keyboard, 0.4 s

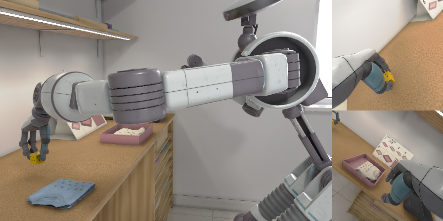R 16 216 1686, -14 99 0, -99 -14 5, 45, tips 21 25 153, 30 91 155, 6 91 155. L -467 342 1019, 0 100 0, 86 0 -51, 31, tips 22 -31 153, 30 -83 154, 6 -83 154. Base. Camera 428, 0 17 98, 100 0 0

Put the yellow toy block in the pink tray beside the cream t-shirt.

L> d35 r9 w61 q3 x15
